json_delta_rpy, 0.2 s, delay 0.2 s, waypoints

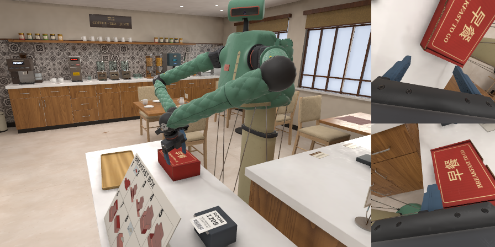R 485 -1 991, 2 82 -58, 100 -3 -1, 0. L 643 219 998, -26 -16 -95, -93 -22 29, 95. Base. Camera 1086 1180 1499, -44 -85 -29, -89 46 0

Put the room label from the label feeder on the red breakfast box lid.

{"right": {"position": {"x": 21.5, "y": 5.0, "z": 16.0}, "rotation": {"roll": -17.7, "pitch": 1.1, "yaw": -0.1}, "grip": 0.04}, "left": {"position": {"x": 16.8, "y": 94.6, "z": 20.7}, "rotation": {"roll": -4.7, "pitch": 5.9, "yaw": 12.7}, "grip": 0.79}, "base": {"forward": -0.1, "left": 0.0, "turn_left": 0.0}}
